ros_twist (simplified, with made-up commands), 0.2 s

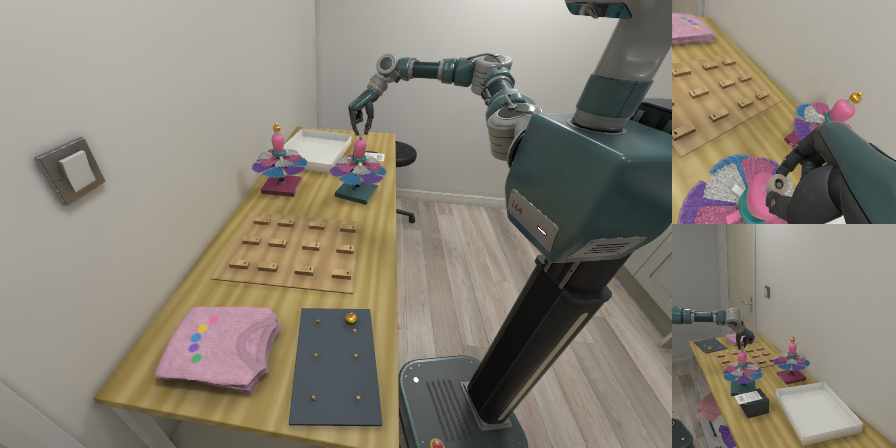R 314 -606 255, -4 20 -98, 99 16 0, 8, tips 16 30 124, 16 61 125, 7 45 63, -10 43 56, -22 42 51. Base. Camera 526 435 634, -10 -79 -60, -99 11 2

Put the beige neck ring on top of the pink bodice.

twist: {linear: {x: 0.000, y: 0.000, z: 0.000}, angular: {x: 0.00, y: 0.00, z: 0.00}}
gripper: {position: 0.000}
thumb: {thumb_x: 0.000, thumb_y: 0.015, thumb_z: -0.005}
index: {index_x: 0.003, index_y: -0.015, index_z: -0.006}
middle: {middle_x: 0.000, middle_y: 0.000, middle_z: 0.000}
ring: {ring_x: 0.000, ring_y: 0.000, ring_z: 0.000}
little: {little_x: 0.000, little_y: 0.000, little_z: 0.000}
cmd_vel: {linear: {x: 0.000, y: 0.000}, angular: {z: 0.00}}
